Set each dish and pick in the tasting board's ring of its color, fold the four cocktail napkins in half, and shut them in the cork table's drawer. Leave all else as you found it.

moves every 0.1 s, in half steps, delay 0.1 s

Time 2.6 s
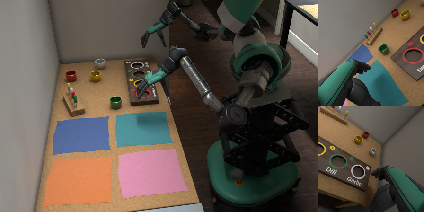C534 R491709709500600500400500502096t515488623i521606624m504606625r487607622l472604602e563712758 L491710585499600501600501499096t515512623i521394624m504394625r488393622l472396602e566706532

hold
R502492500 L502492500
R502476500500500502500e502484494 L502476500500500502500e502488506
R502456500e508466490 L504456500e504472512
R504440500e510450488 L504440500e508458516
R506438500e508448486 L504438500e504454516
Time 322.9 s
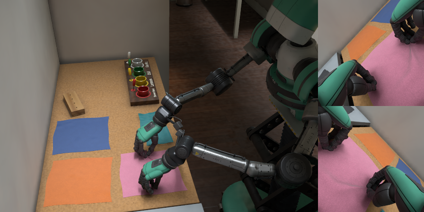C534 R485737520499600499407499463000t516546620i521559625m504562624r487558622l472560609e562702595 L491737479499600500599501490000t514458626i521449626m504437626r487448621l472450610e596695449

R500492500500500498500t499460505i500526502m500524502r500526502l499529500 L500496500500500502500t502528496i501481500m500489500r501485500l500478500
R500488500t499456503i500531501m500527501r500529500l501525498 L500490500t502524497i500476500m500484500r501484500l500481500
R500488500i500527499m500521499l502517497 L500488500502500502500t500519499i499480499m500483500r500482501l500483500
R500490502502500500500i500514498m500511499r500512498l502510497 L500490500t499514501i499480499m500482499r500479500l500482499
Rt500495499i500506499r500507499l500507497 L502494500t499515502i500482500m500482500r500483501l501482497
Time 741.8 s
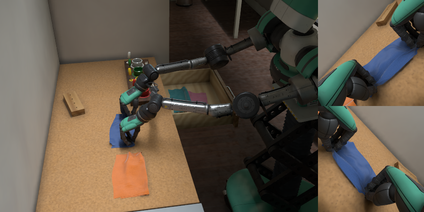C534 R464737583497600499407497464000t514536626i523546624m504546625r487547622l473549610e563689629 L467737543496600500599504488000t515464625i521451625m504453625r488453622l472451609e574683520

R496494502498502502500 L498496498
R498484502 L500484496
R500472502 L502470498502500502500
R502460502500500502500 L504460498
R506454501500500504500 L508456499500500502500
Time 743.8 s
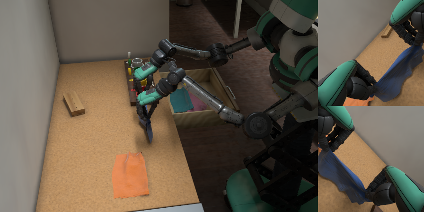C534 R480708585492600499407492464000t514537625i517550625m504547625r487547622l473549610e566694644 L485708544492600499599508488000t515463625i521450626m504453625r488453622l472451609e581692502

R516496502 L516496502e503498490
R510498501500500498500 L510498501500500498500e501496492
hold
L502500500
hold
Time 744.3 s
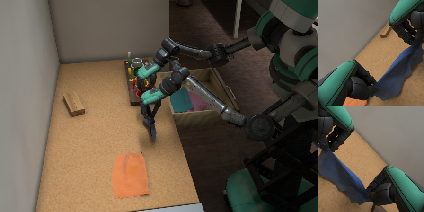C534 R483707585493600499407493464000t514537625i517550625m504547625r487547622l473549610e567695645 L488707544493600500599507488000t515463625i521450626m504453625r488453622l472451609e583693500

hold
hold
hold
hold
L500498502
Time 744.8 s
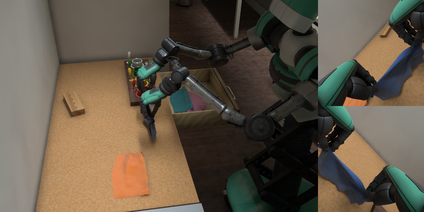C534 R483707585493600499407493464000t514537625i517550625m504547625r487547622l473549610e567695645 L488707544493600500599507488000t515463625i521450626m504453625r488453622l472451609e583693500

hold
hold
hold
hold
hold
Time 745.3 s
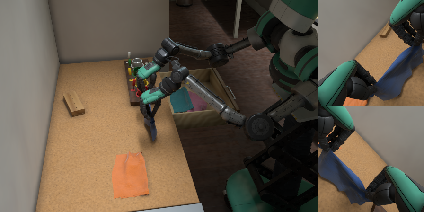C534 R483707585493600499407493464000t514537625i517550625m504547625r487547622l473549610e567695645 L488707545493600500599507488000t515463625i521450626m504453625r488453622l472451609e582693500

hold
hold
hold
R506504501 L506504501
R512510501 L512510501
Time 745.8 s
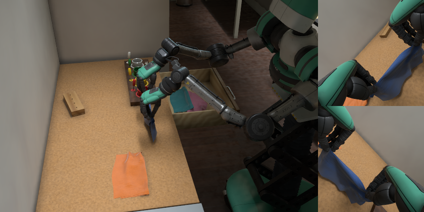C534 R483707585493600499407493464000t514537625i517550625m504547625r487547622l473549610e567695645 L488707545493600500599507488000t515463625i521450626m504453625r488453622l472451609e583693500

R522520505500500502500 L522522503498500502500
R530526504e521522527 L528530503
R538534505500500504500 L534534504500500504500
R540534505499500506500 L536534502499500506500
R540536505499500510500 L538536503499500508500
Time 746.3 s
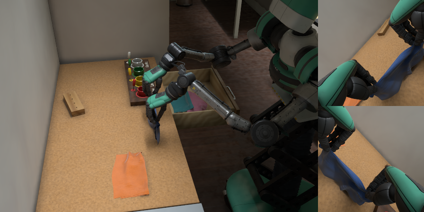C534 R489713586491600499407491465000t514537625i517550625m504547625r487547622l473549610e571699650 L494713545491600499599509488000t515463625i521450626m504453625r488453622l472451609e587698498

R540536505499500512500 L538536503499500512500
R540536505499500512500 L538538505499500512500
R540536505499500512500 L538536505499500512500
R542536505499500512500 L540536505496500514500
R542536505499498512500 L540536505496500516500
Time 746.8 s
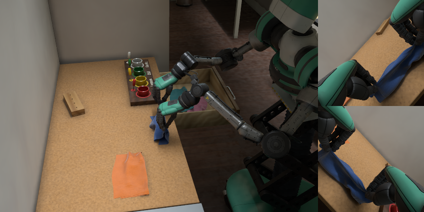C534 R499722587480598498408481465000t514537625i517549625m504547625r487547622l473549610e581707658 L503722546481598498597519488000t515463625i521450626m504453625r488453622l472451609e597706492

R544534505498498514500 L542534505498500516500
R544534505498500516500 L540532505498500516500
R544530505496500516500 L538528505498500516500
R540526505496500518500 L536526504498500518500
R536522504498500518500 L532522504498500518500
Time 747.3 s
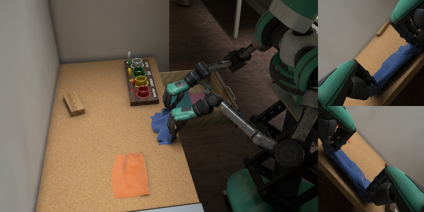C534 R509730588468595496412468465000t514537625i517549625m504547625r487547622l473549610e594713665 L512730547467594496594532487000t515463625i521450626m504453625r488453622l472451609e609712488

R532520504498500518500 L528520501498500518500
R528518503498500518500 L524516501498500518500
R526518503498500518500 L522514503498500518500
R522514503498500518500 L520514502498500518500
R520510502498500518500e535504510 L518512502498500518500
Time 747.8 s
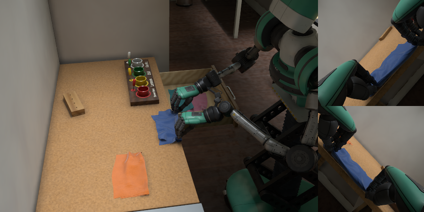C534 R516735589453588494418454466000t514537625i517549625m504547625r487547622l473549610e606716670 L518734548452588494587546486000t515463625i521450626m504453625r488453622l472451609e620716486

R518510502498500518500 L516510502498500518500
R516510502498500518500 L514510502498500518500e527504497
R516512502498500518500 L514512502498500516500
R516510502498500518500 L514512500498500516500
R514508502498500516500 L512510501498500514500
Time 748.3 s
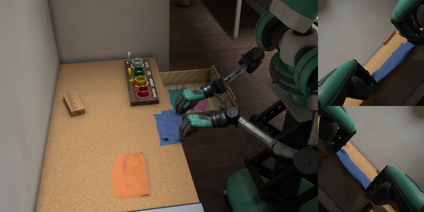C534 R520737590439579492427440467000t514537625i517549625m504547625r487547622l473549610e617718671 L522737549439579493579560485000t515463625i521450626m504453625r488453622l472451609e629718485

R510506501499500512500 L510506501499500512500
R506504501499500508500 L506504501499500508500
L504504500499500506500
R502500500500500502500
hold
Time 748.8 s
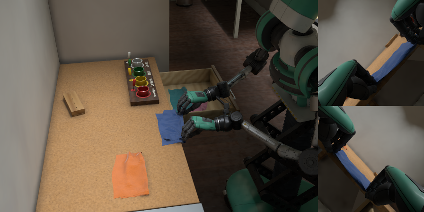C534 R521738590434575492431435467000t514537625i517549625m504547625r487547622l473549610e621719670 L523738549434574492574565485000t515463625i521450626m504453625r488453622l472451609e632719486

hold
R500500500
hold
Rt503521492i503489496m500497498r500503500l499502500 Lt502481493i499510496m500503498r500498500l500498500
R502500500t502506497i503502500m500509500r500511501l498512501 L502498500t501495497i500496500m499491500r500493500l498492501
R504498500t501489499i502521502m500522501r499520501l498520501 L504498500t500512499i500481500m500478500r498474502l499481501
R504498500t500482500i500522501m500525501r500521500l500523500 L506500501t500519500i500478500m500475501r499472502l500479500
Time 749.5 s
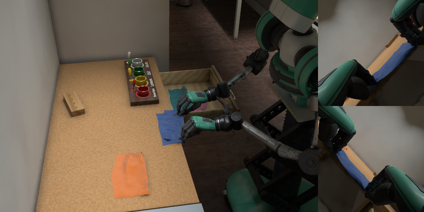C534 R521738590434574492431435467000t515537625i521550626m504550625r487553622l471555610e622719670 L523738549434574492574565485000t515461624i521448626m504449625r488449622l471446610e633719486

R504498500t500480500i500523499m500518500r501514499l501515499 L506500501t499521501i500480499m501482500r500480500
R504500500t500489500i501512498m500509499r501509499l502509499 Lt499511501m500491500r501493498l501492499
R504500500i500505499r500506499l501504499 L504498500t500503500i500496500l501494499
R504498500m500502500 L504498500m500498500
R504498500 L504498500
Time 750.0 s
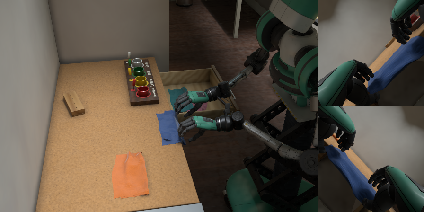C534 R522738590434574492431435467040t515519624i521575625m504573625r487573621l472576609e622719671 L525738549434574492574565485040t515481625i521425625m504427625r487425622l472425609e633719486

R504498500r500501500 L504500500l500499500
R506498501 L506498501500500498500
R512494501500500496500 L512494501501500494500
R514488502501500488500 L514486502501500488500
R512478501502500482500 L512478501502500482500
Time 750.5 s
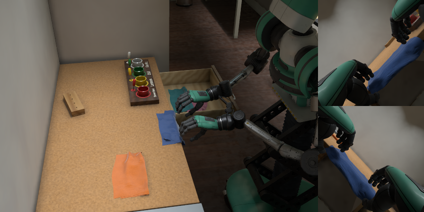C534 R524737590435576492430436467040t515519624i521575625m504574625r487575621l472576609e623719671 L527737549436576492576563485040t515480624i521425626m504426625r487425622l472423609e634719485

R506472501503500478500 L506474501503500478500
R500474500503500474500 L500476502503500474500
R494476499503500472500 L496476502501500474500
R492474499503500472500 L492472499503500474500
R490470499503500474500 L490470499503500474500
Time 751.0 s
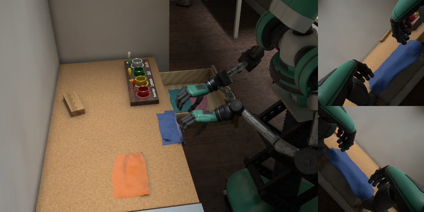C534 R525732590452588494419453466040t515519624i521575625m504574625r487575621l472576609e615716673 L528732549452587494587547486040t515480624i521425626m504426625r487425622l472423609e628717484

R488470499503500474500 L488472499503500472500
R484474498505500474500 L486476498503500472500e447486506
R478482499505500472500 L484482498503502472500
R474488499505500472500 L480486496501502474500
R470492498505498474500e445486475 L476490495501500474500
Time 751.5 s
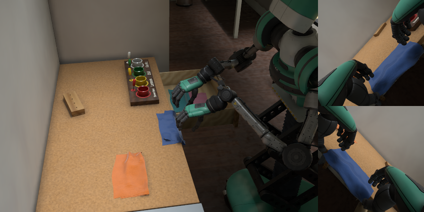C534 R522727590473596497410474465040t515519624i521575625m504574625r487575621l472576609e602715669 L525727549474596497596526487040t515480624i521425626m504426625r487425622l472423609e616714486

R468494496505498474500e447484473 L474492497501500474500
R466496498505500474500 L474494497501500474500
R466496498505500474500 L472494495501502474500
R466496498505500476500 L474496495503502474500
R470496498505500478500 L476496495503500476500
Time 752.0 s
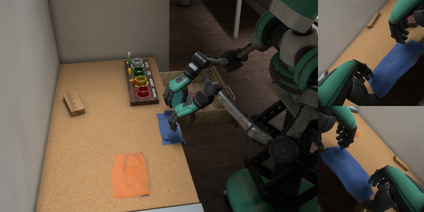C534 R514726589498600502407499463040t515519624i521575625m504574625r487575621l472576609e586710660 L519725548499600498599501486040t515480624i521425626m504426625r487425622l472423609e602710492

R474498499504500480500 L480498498500500482500
R482498498502498486500 L484498498500500486500
R488496499501500492500 L490498497501500490500
R494498499500500496500
L500498500
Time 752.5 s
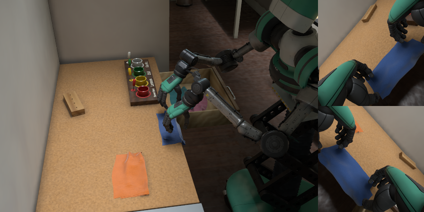C534 R511725589509600504408510463040t515519624i521575625m504574625r487575621l472576609e581708655 L516725547511599499598489486040t515480624i521425626m504426625r487425622l472423609e597707495

hold
hold
R502502502 L496502502498502500500
R503506504500502498500 L494506501498504498500
R505514507502504496500 L487512505498506496500
R507518511503506494500 L483518506500508496500
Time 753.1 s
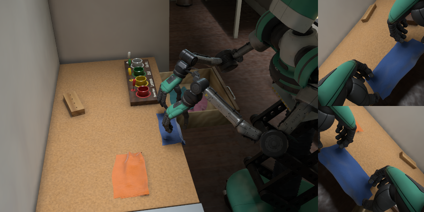C534 R511726589510599504408510463040t515519624i521575625m504574625r487575621l472576609e581708655 L515726547511599498598489485040t515480624i521425626m504426625r487425622l472423609e596707496

R507522511503506494500 L481522508501508494500
R505522509503506494500 L483520506499510494500
R505524507 L487522505
R503526504500502498500 L490526503
R503524504 L496526502
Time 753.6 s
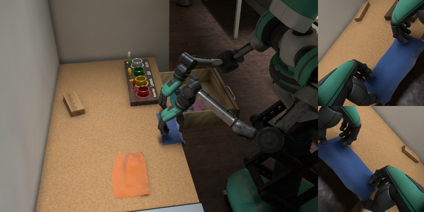C534 R512731592515599505407515468040t515519624i521575625m504574625r487575621l472576609e582709655 L511731549515599496596484478040t515480624i521425626m504426625r487425622l472423609e593705498

R502518502 L498520502
R500512500 L500514500
R500508498 L500510500
hold
hold
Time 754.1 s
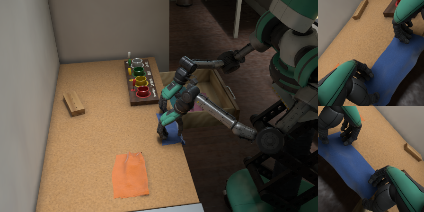C534 R512736592515599505407516468040t515519624i521575625m504574625r487575621l472576609e584710656 L510736549515599496596484478040t515480624i521425626m504426625r487425622l472423609e594707499

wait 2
R500500500 L500500500
R500502500 L500502500
hold
R502502500 L500502500
R502504500
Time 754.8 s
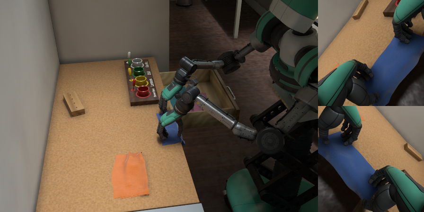C534 R512736592515599505407515468040t515519624i521574625m504574625r487575621l472576609e584710656 L510736549515599496596484478040t515480624i521426626m504426625r487425622l472423609e594707499

R500504500i501499500 Li500501500
R498502500
R496502498500498500500 L500502498
R493502495500496500500 L500502496500498500500
R489502493500494498500 L499502494500496500500
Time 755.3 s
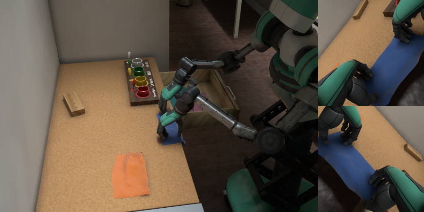C534 R512736592514599505407515467039t515519624i521573625m504574625r487575621l472576609e584710656 L510736549515599496596485478039t515480624i521426626m504426625r487425622l472423609e594707499

R485502492500494498500i500502500 L499502492500494498500i499500500
R483502492500494500500 L497502490500494498500
R483502492500494500500i500503501 L497502492500494500500
R485502492500494500500i500503501m500502501 L497502492500494500500
R485502492500494500500i500504501 L497502492500494500500
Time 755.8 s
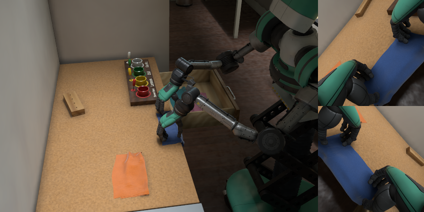C534 R508736590515599506409516462038t515519624i521572625m504573625r487575621l472576609e581709653 L510736547515599498597485483039t515480624i521427625m504426625r487425622l472423609e595707499

R483502492500494500500 L497502490500494500500i500498500
R483502492500494500500 L497502492500494500500
R485502494i500504500m501502500 L497502492498494498500
R487502494500496500500i500504500 L497502494498494498500
R489502495500496500500i500505500 L499502494
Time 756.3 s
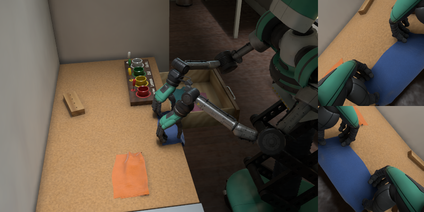C534 R505736588514599506410515458040t515519624i521573625m505574625r487575621l472576609e579707651 L509736545516599498598484488039t515480624i521427625m504426625r487425622l472423609e595707498

R490502497m500502501 L498502496500498500500m499499500
R494502497 L500502496500498500500i500498500
Ri500503501
Rm499502500
hold
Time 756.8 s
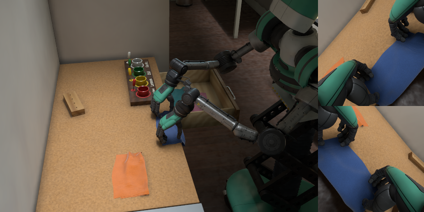C534 R503736587514599506411515457041t515519624i521575625m505574625r487575621l472576609e578707650 L509736545515599498598485489040t515480624i521426625m503426625r487425622l472423609e595707498

hold
Ri500502500 Li501499501
Rm500500501 Lm500500501
Rm500499500 Lm501500501
R500498500i501502500 L500496500
R500488502 L500488500i500498500
R506476503500500500500i501501500 L506474501
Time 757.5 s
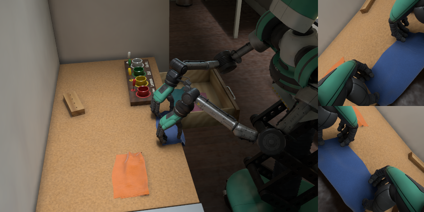C534 R503736587514599506411515457041t515519624i521576625m504575625r487575621l472576609e578707650 L509736545515599498598484490040t515480624i522425626m504426626r487425622l472423609e595707498

R516462504500500504500i500499500m500499500 L516462504500500504500i499500500
R524464503499500510500i499498500 L522464505499500510500i499501500m500500499
R522476503496502518500 L522478505498502518500
R520492502495502522500 L520492502499502522500
R520498502495502524500i500499500 L520496504499502526500
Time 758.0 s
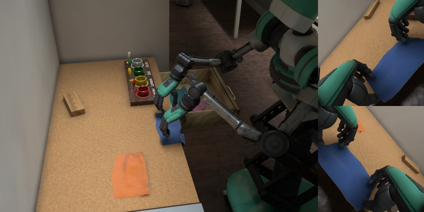C534 R507729588503600504410505458040t515519624i521575625m504574625r487575621l472576609e582708655 L513729545505600497599495489040t515480624i521425626m504426625r487425622l472423609e599708495

R524498503495502524500 L522498505499500526500
R528498503493502525500 L526498505497500526500
R528498505493502525500 L526498503497500524500
R530498504493502525500 L528498505499502524500
R528498503495502524500 L526498505499502526500
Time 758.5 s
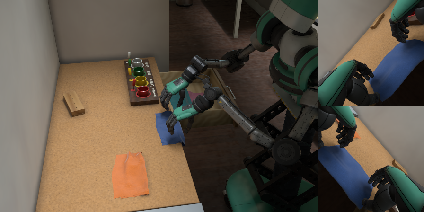C534 R512728589484599500410485459040t515519624i521574625m504574625r487575621l472576609e590712662 L518728546485599496598515489040t515480624i521425626m504426625r487425622l472423609e607712490

R528498503495502524500 L526500505499502526500
R526500503495504526500 L524500503497500526500
R524502503493504525500 L524502503497500526500
R524506503495502526500 L524506505497500526500
R526508503495502526500 L526510505499502524500
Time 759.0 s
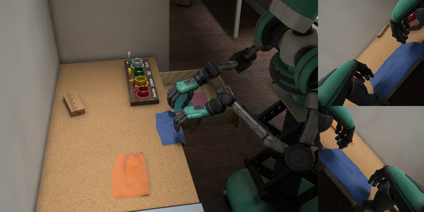C534 R518728589462593496415464463040t515519624i521574625m504574625r487575621l472576609e602715668 L523728547463593495592537487040t515480624i521425626m504426625r487425622l472423609e618715486

R526514503495502526500 L526514505499502526500
R526518503495500526500 L524518503497500526500
R524522503497500526500 L522522503497498526500
R524524503497500526500 L520522504497500526500e545508497
R520524500497502524500e557510497 L520524504497500526500e542506499
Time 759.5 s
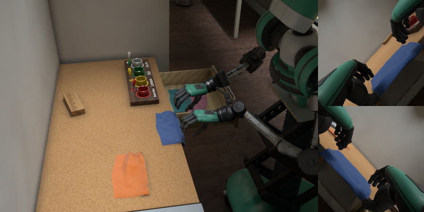C534 R523732590443582493425444465040t515519624i521574625m504574625r487575621l472576609e616718672 L528731548443582493582556486040t515480624i521425626m504426625r487425622l472423609e631718484

R518522500495502526500e556510491 L518522502497500526500
R512522499495502526500e557514481 L514522500497500526500
R510528501497500526500 L510528501497500526500
R496532500497500524500 L496532500497500524500
R474534497497500522500 L474534497497500522500
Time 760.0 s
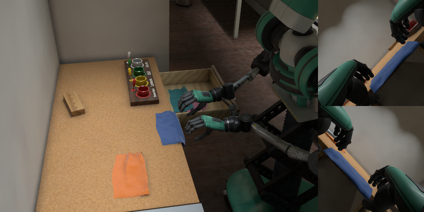C534 R526737590426567491439428468040t515519624i521574625m504574625r487575621l472576609e631721669 L531737549427567491568572484040t515480624i521425626m504426625r487425622l472423609e641720485

R456528495498500514500 L458526495498500516500
R452514494 L452514494
R460502495 L460502495
R474498497 L472498495
R486498498 L486498498
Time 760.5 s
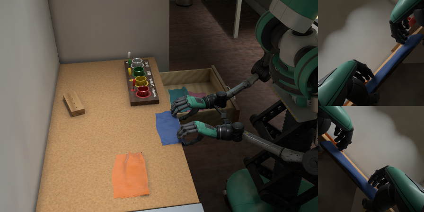C534 R517742589421561490444423469040t515519624i521574625m504574625r487575621l472576609e630725661 L522742548421561491561577483040t515480624i521425626m504426625r487425622l472423609e638722490

hold
hold
hold
R498500500502500502500t500505500i500495500m500495500r500495500l500495500 L498498498t500495500i500506500m500504500r500505500l500506500
R498498500
R498496500t500505500i500495500m500495500l500495500 L496498500498498502500t500495500i500507500m500504500r500505500l500506500
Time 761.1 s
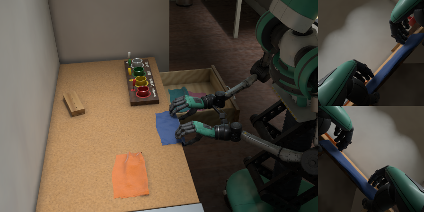C534 R515742589421561490445423469038t515520624i521573625m504573625r487574621l472576609e629725660 L521741548421561491561577483038t515480624i521426626m504426625r487426622l472425609e636722490

R500494500t500505500i500495500m500495500r500496500l500495500 L498498500t500496500i500507500m500504500r500505500l500505500
Ri500495500m500495500r500496500l500495500 L500496502t500496500i500507499m500504500r500505500l500505500
R502496500t500504500i500495500m500495500r500496500l500495500 L502494500t500496500i500507499m500504500r500505500l500505500
R504496498t500505500i500494500m500495500r500496500l500495500 L504494500t500496500i500506500m500504500r500505500l500505500
R504496500i500494500m500495500r500496500l500495500 Lt500496500m500504500r500505500l500505500
